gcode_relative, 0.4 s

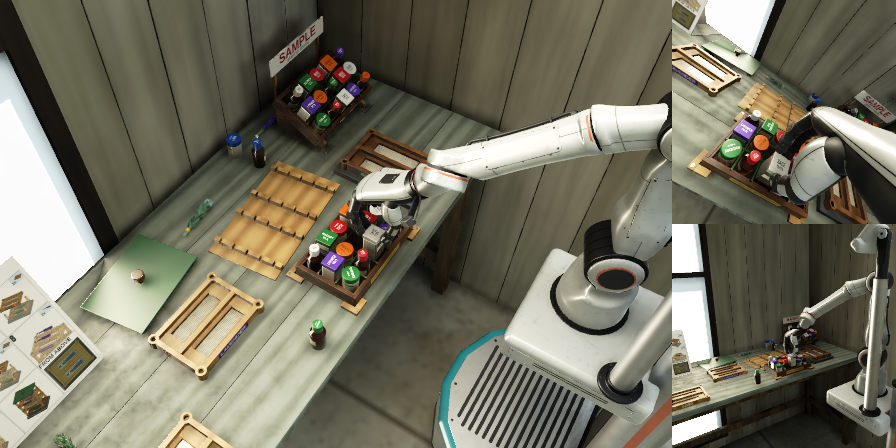R 536 149 121, 1 3 -100, 100 -2 1, 35, tips 21 38 176, 34 94 178, 9 94 178, -14 61 79, -31 59 72. Base. Camera 104 950 1288, 35 -52 -78, -84 -55 -1

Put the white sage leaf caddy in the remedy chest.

G91 G1 X-0.1 Y0.3 Z-25.5 A0.0 B0.0 C0.0 S19.9
